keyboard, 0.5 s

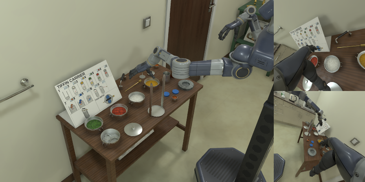R 650 886 1722, -18 95 -25, -93 -25 -27, 96, tips 15 -12 123, 21 106 124, 4 106 125, -13 107 122, -28 104 102. L 35 1033 1463, 3 100 2, 99 -3 -14, 96, tips 15 29 114, 21 -122 114, 4 -123 115, -13 -123 111, -29 -119 90. Base. Camera 1255, 0 62 79, 100 0 0

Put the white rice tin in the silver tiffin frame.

L> a34 f99 w13 k1 e17 j2
